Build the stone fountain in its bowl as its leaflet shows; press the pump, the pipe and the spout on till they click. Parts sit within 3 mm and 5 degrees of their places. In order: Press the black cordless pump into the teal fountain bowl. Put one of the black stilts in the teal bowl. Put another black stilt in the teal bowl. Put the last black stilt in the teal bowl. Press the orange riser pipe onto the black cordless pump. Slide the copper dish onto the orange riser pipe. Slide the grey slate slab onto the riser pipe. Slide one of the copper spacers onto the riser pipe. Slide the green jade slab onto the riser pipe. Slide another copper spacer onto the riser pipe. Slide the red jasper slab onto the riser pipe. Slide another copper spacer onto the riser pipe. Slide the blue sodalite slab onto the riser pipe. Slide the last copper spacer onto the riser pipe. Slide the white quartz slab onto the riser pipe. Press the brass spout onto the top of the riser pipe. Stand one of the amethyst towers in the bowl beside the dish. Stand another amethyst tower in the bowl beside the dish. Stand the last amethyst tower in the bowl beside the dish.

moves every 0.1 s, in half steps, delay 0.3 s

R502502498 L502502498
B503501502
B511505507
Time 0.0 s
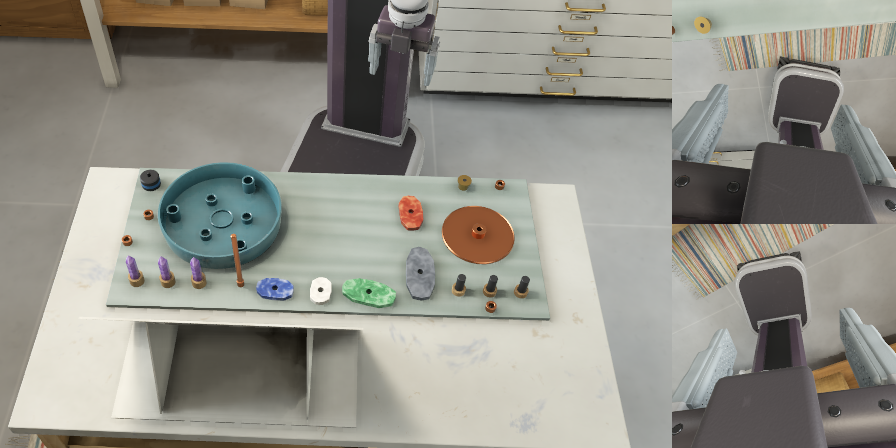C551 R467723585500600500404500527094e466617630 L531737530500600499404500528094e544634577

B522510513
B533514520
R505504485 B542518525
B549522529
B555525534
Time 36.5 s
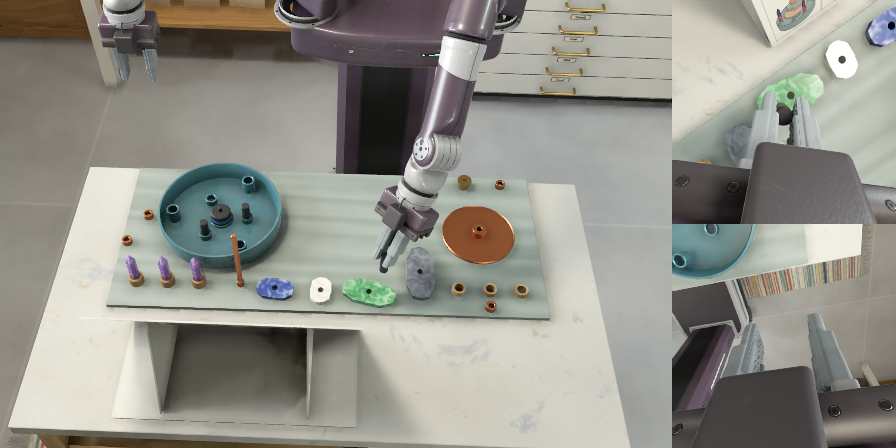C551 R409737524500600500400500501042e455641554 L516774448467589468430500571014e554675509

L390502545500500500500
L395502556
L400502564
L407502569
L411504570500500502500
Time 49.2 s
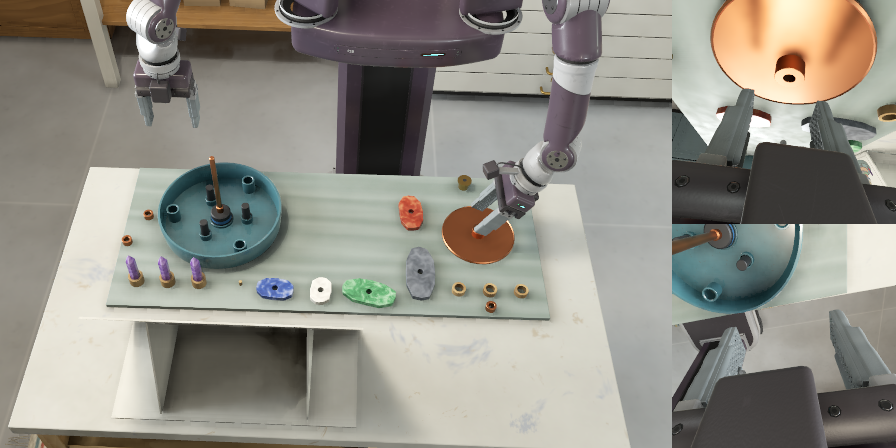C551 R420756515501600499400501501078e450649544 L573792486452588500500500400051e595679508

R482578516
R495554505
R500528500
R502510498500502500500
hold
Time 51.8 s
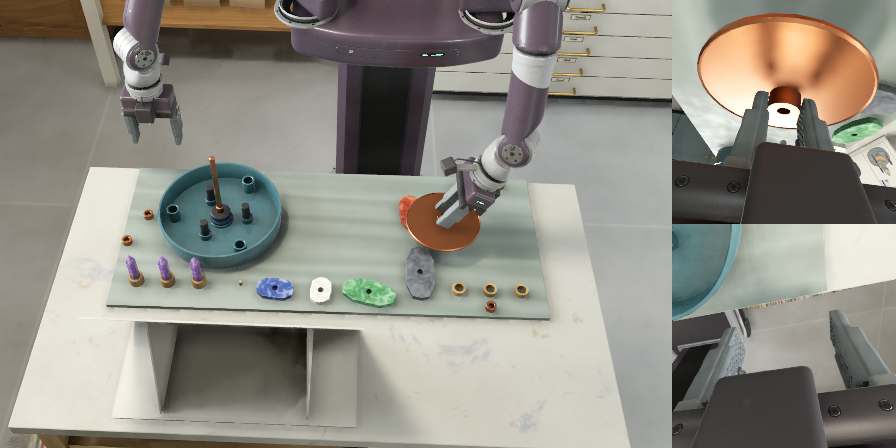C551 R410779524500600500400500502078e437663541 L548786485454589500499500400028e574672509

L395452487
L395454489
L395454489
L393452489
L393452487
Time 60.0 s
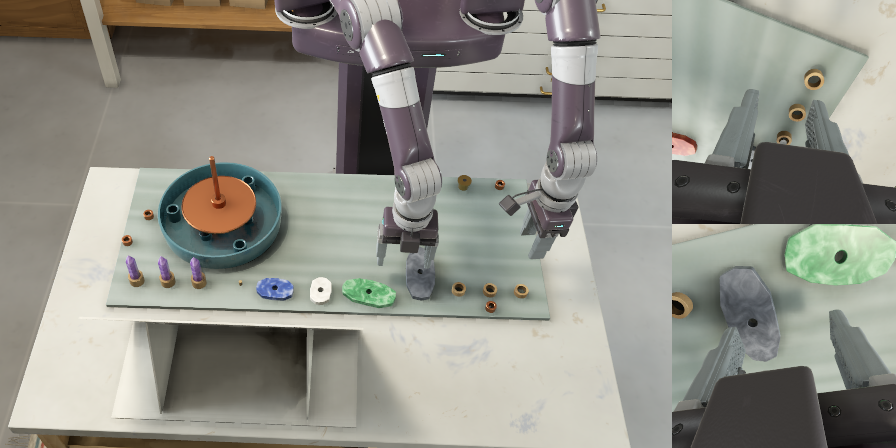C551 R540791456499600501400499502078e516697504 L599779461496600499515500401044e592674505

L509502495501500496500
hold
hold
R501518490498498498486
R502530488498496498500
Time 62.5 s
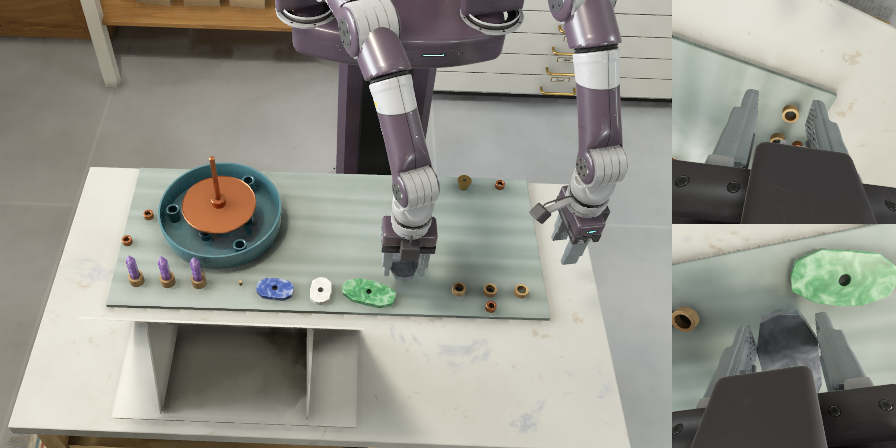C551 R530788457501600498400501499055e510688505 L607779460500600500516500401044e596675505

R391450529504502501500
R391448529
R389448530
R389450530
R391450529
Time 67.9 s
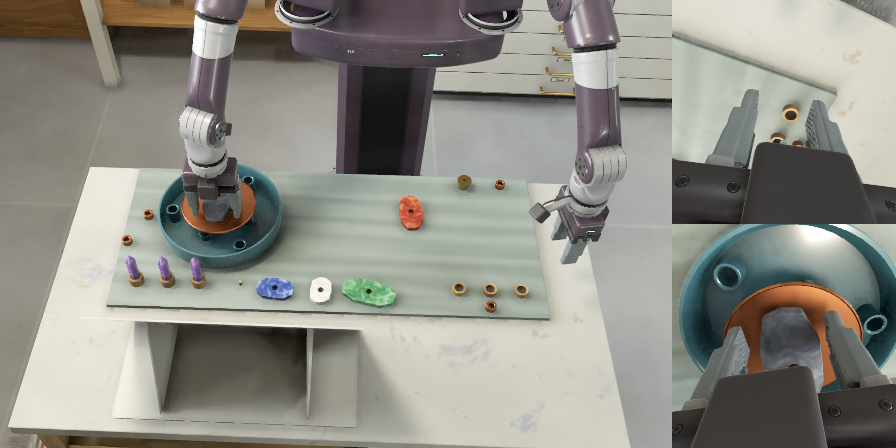C551 R445784482500600500400500501070e460672515 L607779459500600500516500401044e596676505

R449446501500536500504 L433534462492464527500
R424446507500556500500 L418546450487458533500
R407444515502570500500 L413550445485454534500
R411444528502576500500 L415548445481454532500
R422444539502578500500 L423544446478456529500
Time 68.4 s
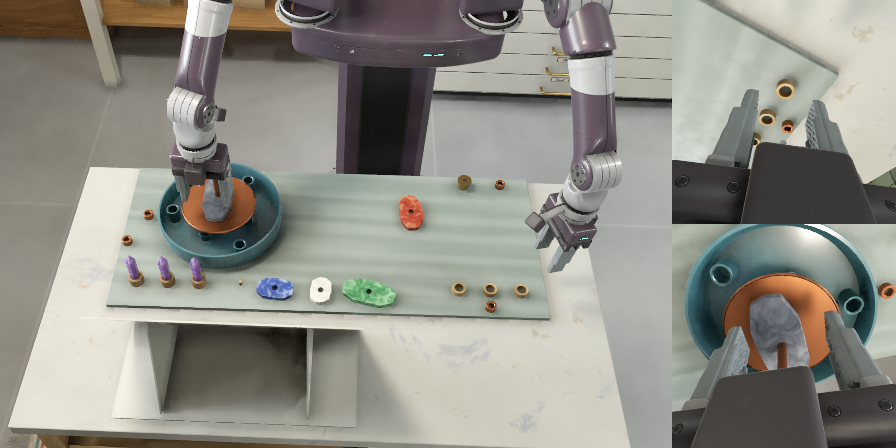C551 R438772482500600499402500520074e456664522 L595783453484599494537500407044e594681502

R436442553500578500500 L445534458483466522500
R448442565500578500500 L468522471488478514500
R462442579502578500500e499466546 L484512482e495490503
R475442589502578500500
R486444599502576502500 L501504492
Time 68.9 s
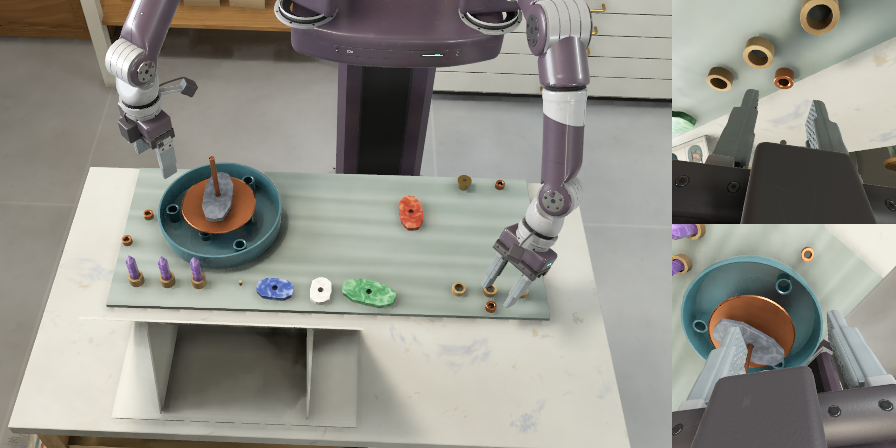C551 R416755493501600499441501581074e449655534 L575793441467590470568500427044e589691499

R494448600502570500500
R497460578502554500500
R499474550502536500500
R501490522504518499500
Re504482515
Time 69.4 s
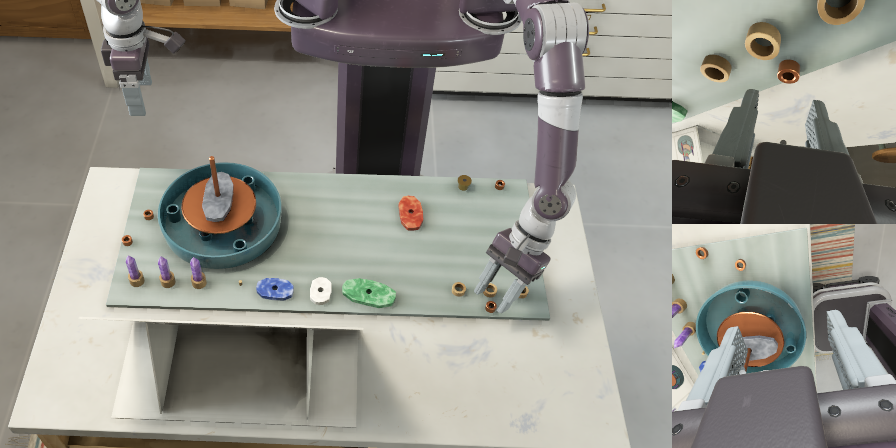C551 R410739519500600499507501600074e455643552 L574794440466588467570500428044e589691499

R498502498502500500500
hold
L501504494500498500492
L505514497
L506526499
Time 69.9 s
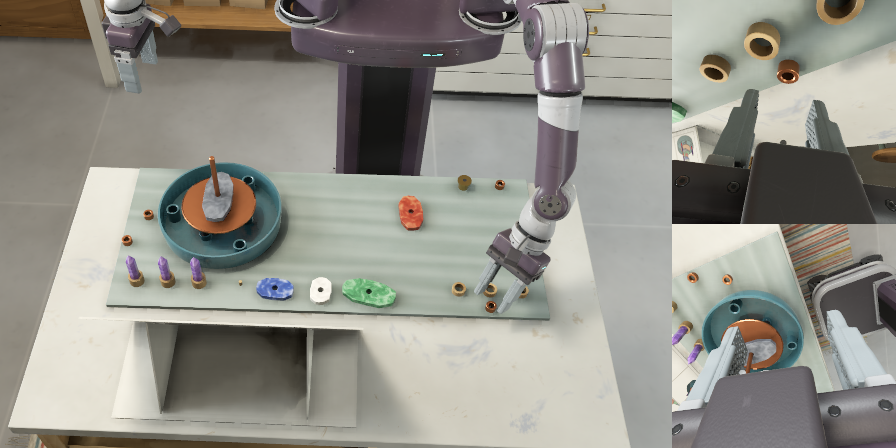C551 R410737524500600500519500598074e456641554 L574794440466588467570500428044e589691499

L504534499
L503532496
L501522492
L501512494500500500464
hold
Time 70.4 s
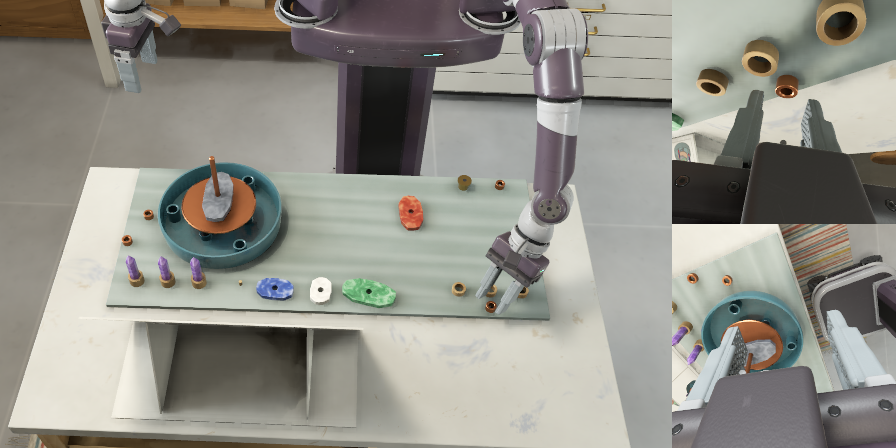C551 R410737524500600500518500598074e456641554 L574799441467588467570500429036e589695498

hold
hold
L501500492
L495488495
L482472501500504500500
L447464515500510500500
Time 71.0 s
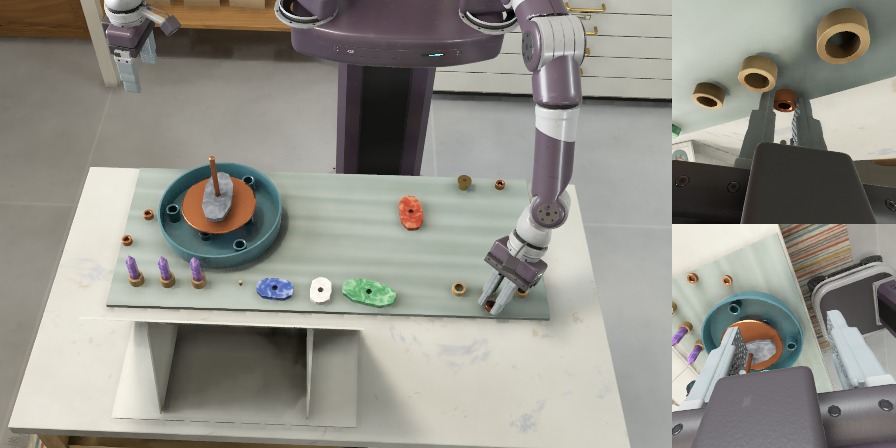C551 R410737524500600500518500598074e456641554 L574801441467588467570500429019e589696498

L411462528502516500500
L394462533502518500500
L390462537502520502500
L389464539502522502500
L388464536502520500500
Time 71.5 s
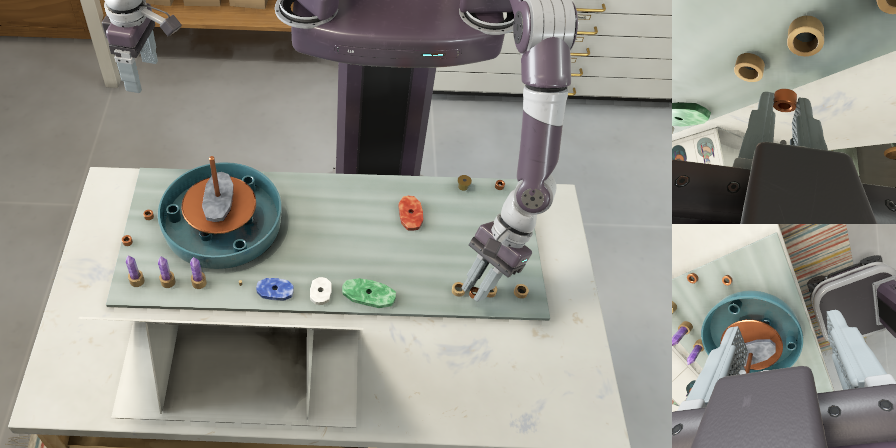C551 R410737524500600500518500598074e456641554 L560791446465588469564499423020e579685501

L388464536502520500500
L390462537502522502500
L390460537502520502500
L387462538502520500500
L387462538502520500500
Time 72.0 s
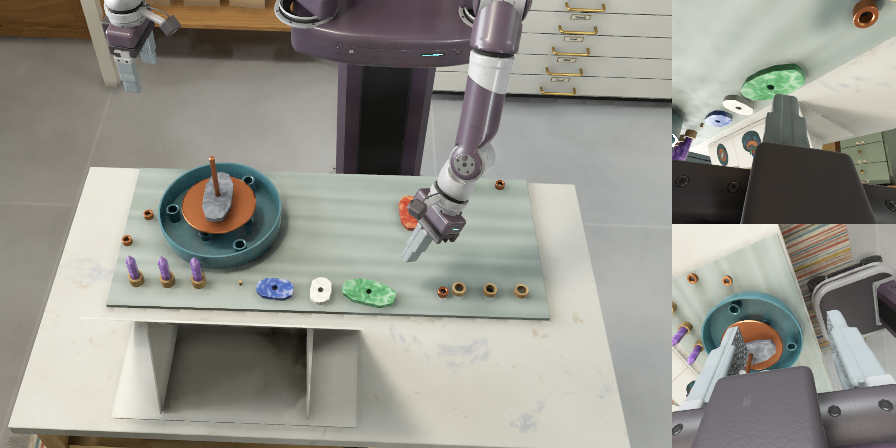C551 R410737524500600500518500598074e456641554 L529781458460588476549499413000e561674508

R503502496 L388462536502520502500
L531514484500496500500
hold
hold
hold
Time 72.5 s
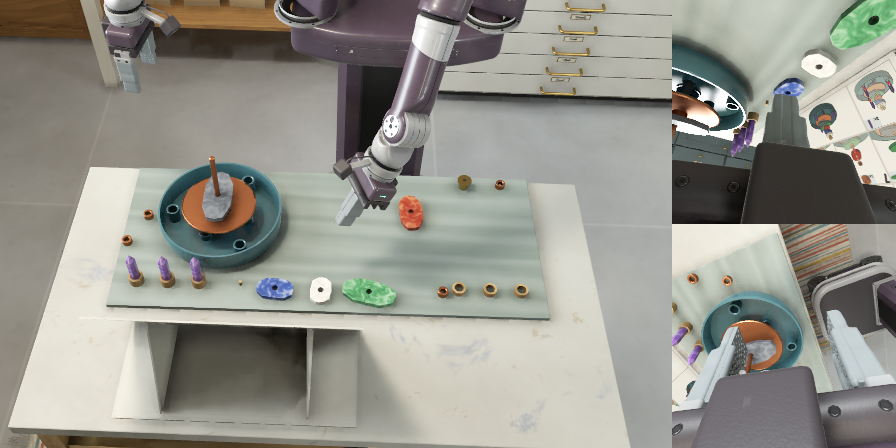C551 R410737524500600500518500598074e456641554 L502771468457588483534499406000e551670513

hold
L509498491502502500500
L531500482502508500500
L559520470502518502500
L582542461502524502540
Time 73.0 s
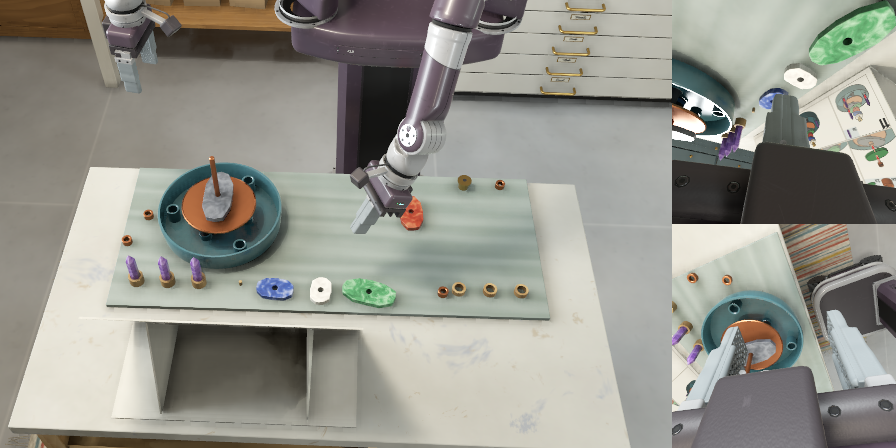C551 R410737524500600500518500598074e456641554 L511774465458589481539499408000e554671511

L595554459500526500540
L599556458500528500532
L599558458500528500500
L595556459500528500500
L574544466500522502500
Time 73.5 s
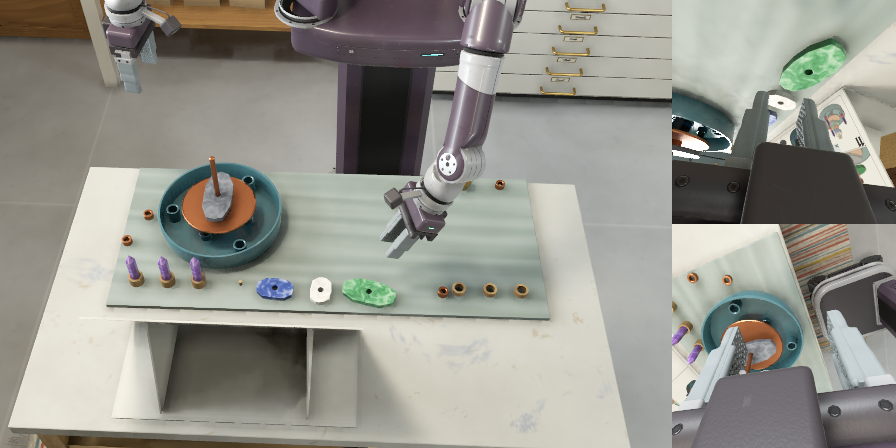C551 R410737524500600500518500598074e456641554 L531783457455589491520500402044e568683501

L548530475498512500500
L524516485498506500500
hold
L501504494
hold
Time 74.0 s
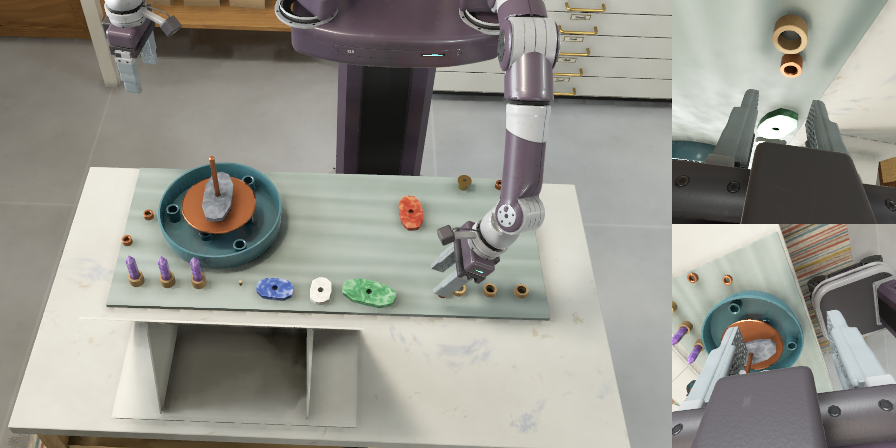C551 R410737524500600500518500598074e456641554 L551793450453588500500500400044e579697496

hold
hold
hold
L499504492
hold
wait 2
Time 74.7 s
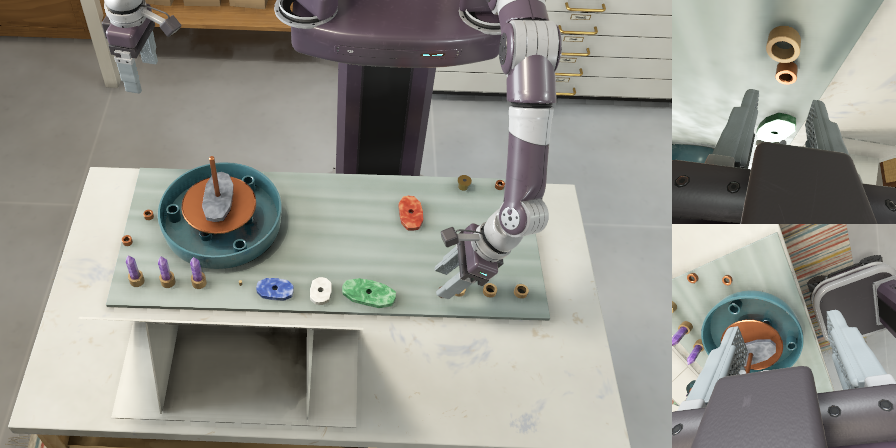C551 R410737524500600500518500598074e456641554 L552793450453588500499500400044e579697496

L502518498500500500490
L504532501
L504536499
L503534494
L501524494
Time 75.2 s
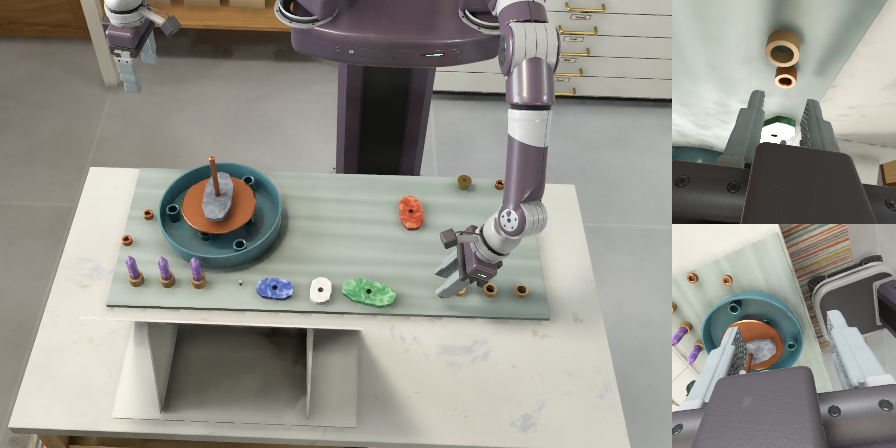C551 R410737524500600500518500598074e456641554 L552797450453588500499500400034e579700496

L501514494
hold
L501504494500500500466
hold
hold
